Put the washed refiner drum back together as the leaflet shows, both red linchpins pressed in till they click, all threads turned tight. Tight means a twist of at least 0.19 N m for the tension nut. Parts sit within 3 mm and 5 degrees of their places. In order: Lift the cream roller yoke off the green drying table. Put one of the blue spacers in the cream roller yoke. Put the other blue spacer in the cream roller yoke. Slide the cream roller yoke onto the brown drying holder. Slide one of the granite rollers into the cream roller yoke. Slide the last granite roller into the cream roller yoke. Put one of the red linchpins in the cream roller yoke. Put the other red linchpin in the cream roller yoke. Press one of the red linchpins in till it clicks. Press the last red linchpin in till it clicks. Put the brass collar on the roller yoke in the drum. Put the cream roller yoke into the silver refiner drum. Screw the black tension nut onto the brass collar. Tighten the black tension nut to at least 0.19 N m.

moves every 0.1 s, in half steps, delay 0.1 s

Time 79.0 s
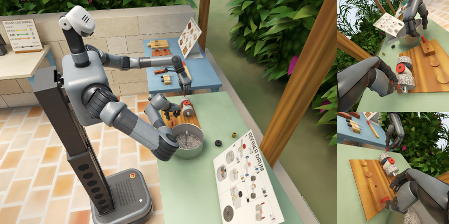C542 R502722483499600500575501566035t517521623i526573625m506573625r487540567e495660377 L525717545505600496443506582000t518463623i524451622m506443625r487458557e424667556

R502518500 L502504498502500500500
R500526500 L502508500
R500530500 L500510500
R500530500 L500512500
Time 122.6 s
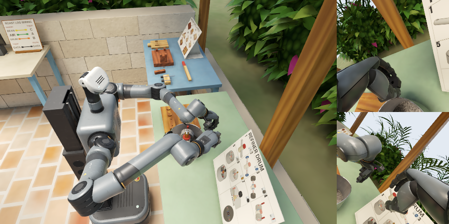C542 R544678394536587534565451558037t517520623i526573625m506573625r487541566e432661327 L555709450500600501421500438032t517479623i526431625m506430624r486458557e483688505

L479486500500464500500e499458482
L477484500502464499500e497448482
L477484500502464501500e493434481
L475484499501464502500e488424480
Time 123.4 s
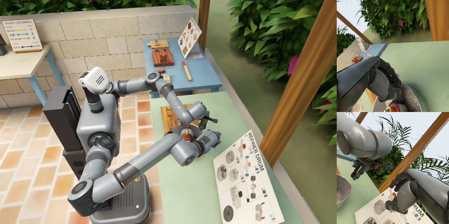C542 R544678394536587534565451558037t517520623i526573625m506573625r487541566e432661327 L544703449500600501467501406032t517479623i526431625m506430624r486458557e479664496

L439490498501464502500e473440487
L423496499501464502500e469438494
L415506499502466501500e466438497
L440518500502478501500e473458493
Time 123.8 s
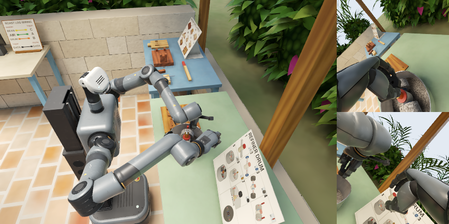C542 R544678394536587534565451558037t517520623i526573625m506573625r487541566e432661327 L530702449500600501495501400032t517479623i526431625m506430624r486458557e473650493

L473526499501490502500t501481496e485480490
L491522498e494494493
Le498498499
hold
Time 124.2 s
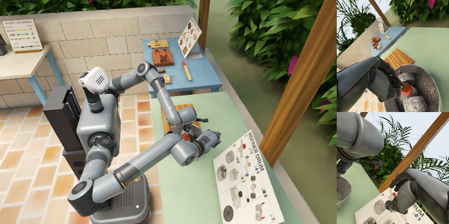C542 R544678394536587534565451558037t517520623i526573625m506573625r487541566e432661327 L524706448499600501502501400032t517479623i526431625m506430624r486458557e469644492

hold
hold
hold
hold
hold
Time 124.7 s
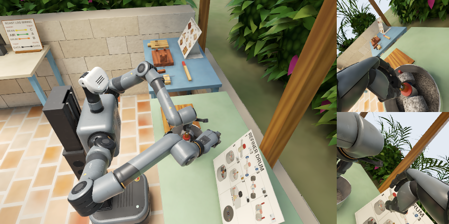C542 R544678394536587534565451558037t517520623i526573625m506573625r487541566e432661327 L524706448499600501502501400032t517479623i526431625m506430624r486458557e469644491

L500500500
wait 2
L500504500499500498500
L500510500499500496500e493490496
L501510502e490488493
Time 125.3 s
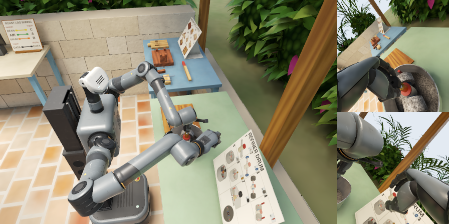C542 R544678394536587534565451558037t517520623i526573625m506573625r487541566e432661327 L524707448500600501502501400032t517479623i526431625m506430624r486458557e469644491

L500508500499500498500e492490492
L500510500e493494491
L500510500e493494491
L500510500e493494490
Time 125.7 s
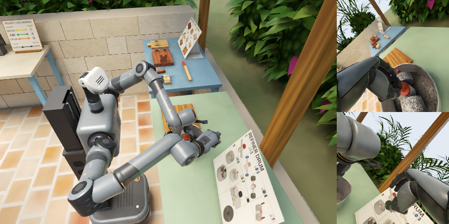C542 R544678394536587534565451558037t517520623i526573625m506573625r487541566e432661327 L524709448501600500502500400032t517479623i526431625m506430624r486458557e468642490

L500508500e493494491
Le496496495
hold
R500500500
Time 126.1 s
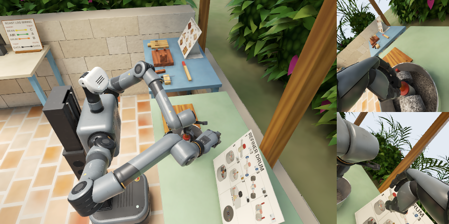C542 R544678394536587534565451558037t517520623i526573625m506573625r487541566e432661327 L524710448501600500502500400032t517479623i526431625m506430624r486458557e467641488

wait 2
L500504500
L501508502501500502500e495498491
L499510502e492494488
L498508501499508502500e492492494
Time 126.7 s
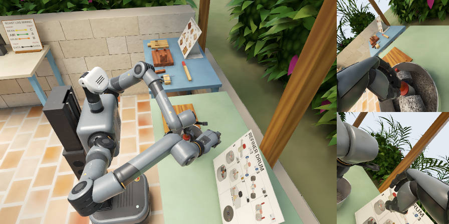C542 R544678394536587534565451558037t517520623i526573625m506573625r487541566e432661327 L524712448500600501502501400032t517479623i526431625m506430624r486458557e466641487

L500506500499544502500t501480495m500509498e487478520
L501506502498582501500
L501506502498600501500
L500506500500604500500
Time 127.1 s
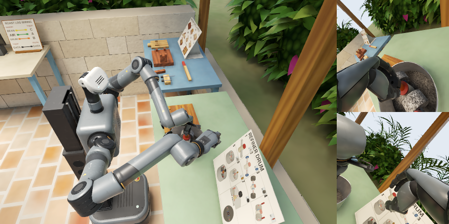C542 R544678393536587534565450558037t517520623i526573625m506573625r487541566e432661327 L524712448500600500461500408032t517479623i526431625m506430625r486458557e463636491

L500506500500604500500
R503500503 L499506502498604501500
L499506502498602501500
L499506502498602501500e488518599
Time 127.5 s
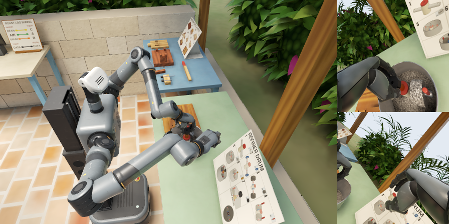C542 R544678394536587534565450558037t517520623i526573625m506573625r487541566e432661327 L524712448500600500407500462032t517479623i526431625m506430625r486458557e460632511

L499506502499604502500
R499502498 L498506501499602502500e491534581
L499506502498594501500
L499506502498588501500
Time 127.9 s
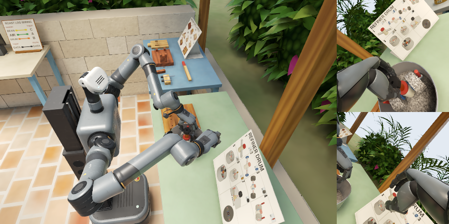C542 R544678394536587534565451558037t517520623i526573625m506573625r487541566e432661327 L524712448500600501407499537032t517479623i526431625m506430625r486458557e457637530

L501506502498582501500
L500504500498580501500e528572540
R502500501 L500504500498580501500e542604538
L501504502498588501500e551620519
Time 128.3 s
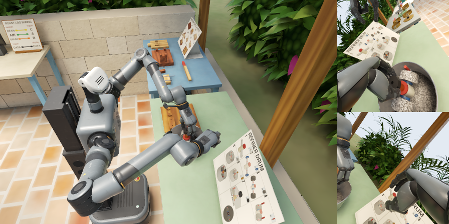C542 R544678394536587534565451558037t517520623i526573625m506573625r487541566e432661327 L524712448500600501446500584032t517479623i526431625m506430625r486458557e460648540

L501504504500598500500
L501504502501602502500
L502504501499602502500
L502504501499602502500e546536419
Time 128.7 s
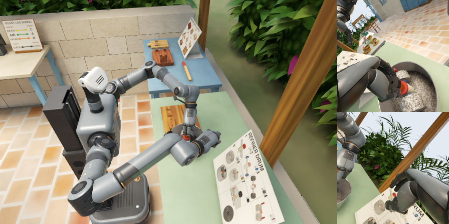C542 R544678394536587534565451558037t517520623i526573625m506573625r487541566e432661327 L523713448501600501517499599032t517479623i526431625m506430625r486458557e471669538

L501504502500604500500
L500504500500604500500e535508395
L502504499501600502500
L500504500501564502500
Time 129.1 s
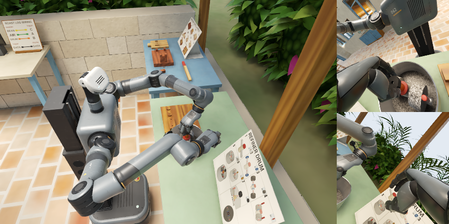C542 R544678394536587534565451558037t517520623i526573625m506573625r487541566e432661327 L523713449500600499581500558032t517479623i526431625m506430625r486458557e480674520

L500504500502524499500
hold
hold
L500504500501500502500t500484497i500507499m500507498
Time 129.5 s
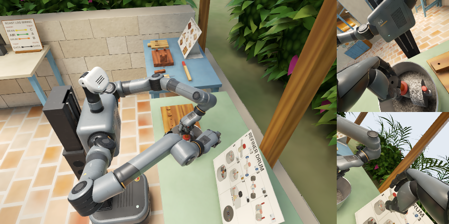C542 R544678394536587534565451558037t517520623i526573625m506573625r487541566e432661327 L523713449500600500591500541032t517479623i526431625m506430625r486458557e481675511

Lt500494499i500503499m500503499
Lt500501500i500499500m500499500
Lt500501500i500499500m500499500
Lt500501500i500498500m500498500
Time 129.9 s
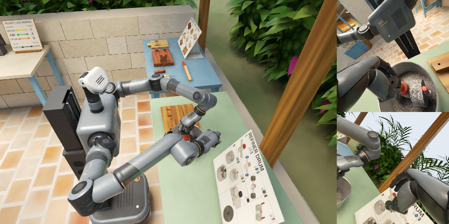C542 R544678394536587534565451558037t517520623i526573625m506573625r487541566e432661327 L523713449500600500591500541035t517481623i526430625m506429625r486458557e481675510

Lt500502500i500498500m500498500
Lt500505500i501494500m500494500r500500501
Lt500506500i501493500m500494500r500501505
Lt500503500r500501505
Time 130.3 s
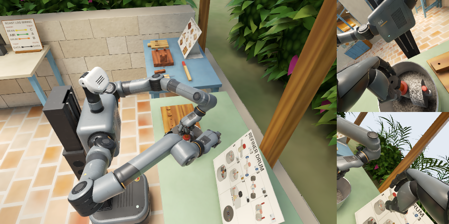C542 R544678394536587534565451558037t517520623i526573625m506573625r487541566e432661327 L523713448499600500591500541043t517484623i526425625m506424625r487458558e481675510

Lt499500500r500501505
L500500500500496500500t500499500r500501505
L501500502500460500500e491490544
L501498502500420500500
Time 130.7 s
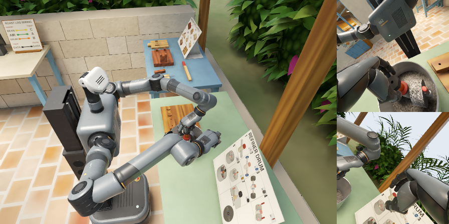C542 R544678394536587534565451558037t517520623i526573625m506573625r487541566e432661327 L523713448500600500589500546047t517486623i526421625m506422625r487459565e481675511

R499498504 L499498504500402500500r500500501
L497498503500398500500e463478599
L498498499500396500500
R499500496 L497498497500396500500e449454577
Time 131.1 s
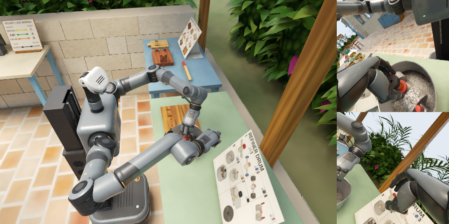C542 R545678394536587534565451558037t517520623i526573625m506573625r487541566e432661327 L524713449500600501535499594047t517485623i526421625m506422625r487460566e476672530

L497498497498400499500
L499500496498404499500e449426533
L499500496498412499500e448396500
L498498499499418498500e446380469
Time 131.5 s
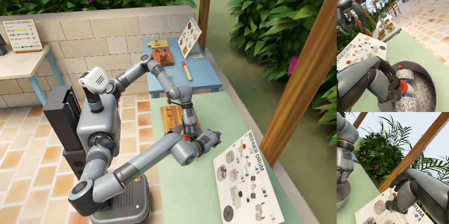C542 R544678394536587534565451558037t517520623i526573625m506573625r487541566e432662327 L524713448499600501461499592047t517485623i526421625m506422625r487459566e465659542

L498498499500422500500e455398457
L499498498500422500500
L502500499500422500500
L502500501501416498500e491460446
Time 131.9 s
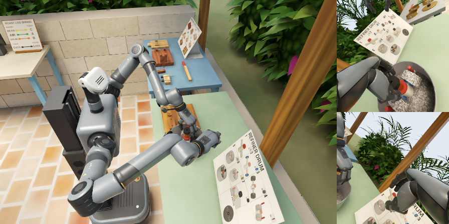C542 R544678394536587534565451558037t517520623i526573625m506573625r487541566e432661327 L524713448499600500416499554047t517485623i526421625m506422625r487459566e456638534

L502500501501406498500
L501500498502400499500e504468416
L501500498502398499500
L502498499502398499500e509486398
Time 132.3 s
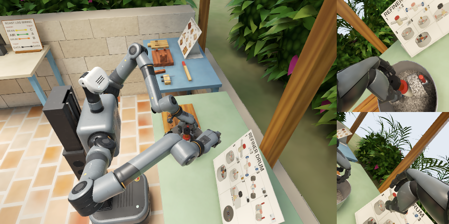C542 R544678394536587534565451558037t517520623i526573625m506573625r487541566e432661327 L524713448499600499401499485047t517485623i526421625m506422625r487459566e456631520

L502498501502398499500
L501500502504398501500
L500500500502398501500e520526407
L500502500502398501500e514530407
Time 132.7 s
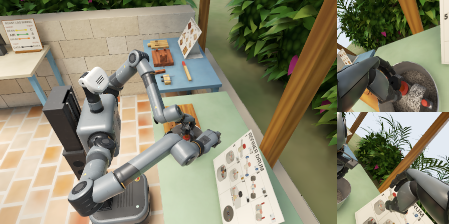C542 R544678394536587534565451558037t517520623i526573625m506573625r487541566e432661327 L525713448500600499441499419047t517485623i526421625m506422625r487459566e459631499

L498500501502398501500
L495500497502422501500
L498502499501464502500
hold
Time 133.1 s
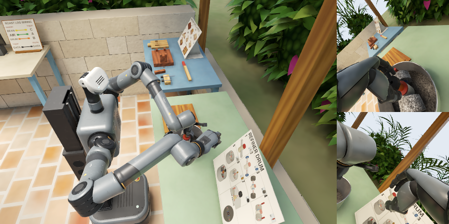C542 R545678394536587534565451558037t517520623i526573625m506573625r487541566e432661327 L525713448500600500501500400047t517485623i526421625m506422625r487459566e463638484

hold
hold
hold
Lt500497500i500503500m500503500
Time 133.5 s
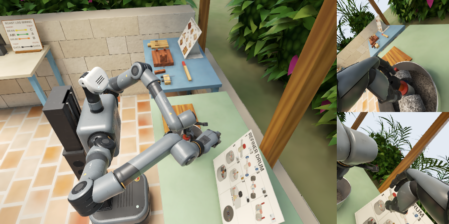C542 R544678394536587534565451558037t517520623i526573625m506573625r487541566e432661327 L524713448500600500502500400047t517485623i526421625m506422625r487459566e464639483

Lt500495500i500505500m500506500
Lt500495500i500505500
Lt500496500i500505500m500506500
Lt500501500i499505500m500506500
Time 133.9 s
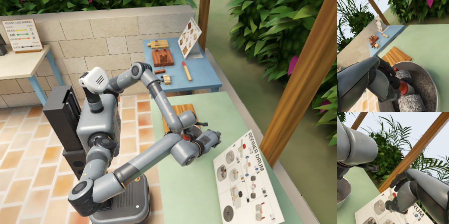C542 R544678394536587534565451558037t517520623i526573625m506573625r487541566e432661327 L524713448500600500502500400038t517482624i526426625m506427625r487459566e464639483

Li499505500m500501500
Li499506500m500500499
Lt500495500i500502500m500504499
Lt501488499i500505499m500507498r500500498
Lt501485498i500507498m500509498r500500497
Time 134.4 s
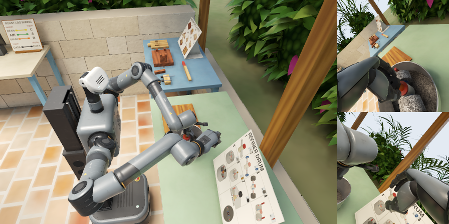C542 R544678394536587534565451558037t517520623i526573625m506573625r487541566e432661327 L524713448500600500502500400036t517483624i526431625m506429625r487459566e464639483

L500500500500506500500r500500497
L499500498500542500500t501485497i499509498m500510497r500500497e484474517
L499500498500582500500r500500497
L499500498498600501500t501484497r500500497
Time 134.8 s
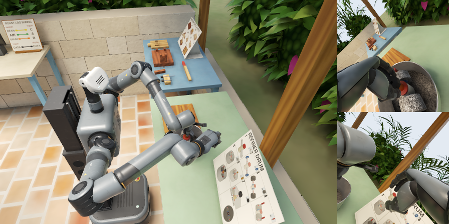C542 R545678394536587534565451558037t517520623i526573625m506573625r487541566e432661327 L525713448500600500488500401033t517480624i526431625m506430625r487459563e462636485

L498500499498602501500t501482497i499510498m500510497r500500497e475462575
L498500499498602501500t501480495i499511497m500511496
L498500499498602501500t501479495m500512496r500499497e480482591
L496500499498602501500
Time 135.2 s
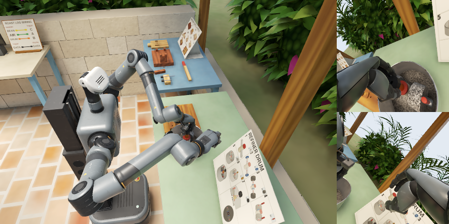C542 R544678394536587534565451558037t517520623i526573625m506573625r487541566e432661327 L525713448499600500422500437033t517480624i525431625m506430625r487459559e457628501

L496500499498602501500
L496500501498602501500r500499499e494522597
L494500502496600501500
L494500502498592501500e498532569
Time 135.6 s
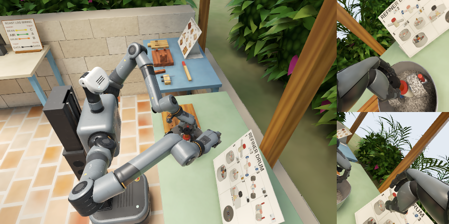C542 R545678394536587534565451558037t517520623i526573625m506573625r487541566e432661327 L524713448500600501401500511033t517480624i526431625m506430625r487458557e454630521

L497500503498584501500
L497498503498578501500e523562560
L497498503498576501500e540596563
R499500502 L499498504498578501500e548616553
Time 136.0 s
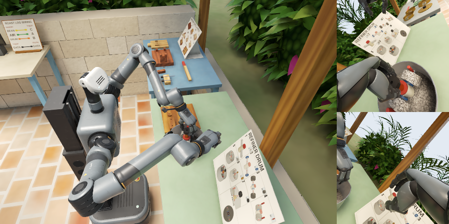C542 R545678394536587534565451558037t517520623i526573625m506573625r487541566e432662327 L524713448501600501428500570033t516480623i526431625m506430625r486458556e456640535

L499498504499586502500e554630531
L500498506501596502500
L502498506498600501500
L502498506498602501500
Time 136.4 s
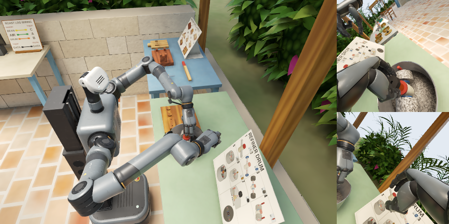C542 R544678394536587534565451558037t517520623i526573625m506573625r487541566e432661327 L523713448500600501486499599033t516480623i526431625m506430625r486458556e467665542

L502498506501602502500
R501500502 L504498505502602501500
L503498503502602499500e535502393
L503498503502598499500
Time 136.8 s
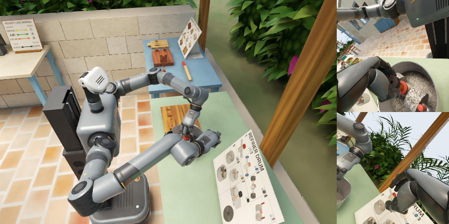C542 R544678394536587534565451558037t517520623i526573625m506573625r487541566e432661327 L523713448500600499560501580033t517479623i526431625m506430625r486458556e478675526

L503498503502566499500
R500500500 L502498501502526499500
L501498502502506499500
hold
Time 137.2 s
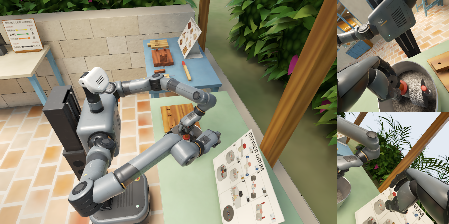C542 R544678394536587534565451558037t517520623i526573625m506573625r487541566e432662327 L523713449500600499591501542033t517480623i526431625m506430625r486458556e481676512

Lt502483497i499510498m500511497
Lt501493499i500504499m500505499
Lt500501500i500499500m500499500
Lt500501500i500499500
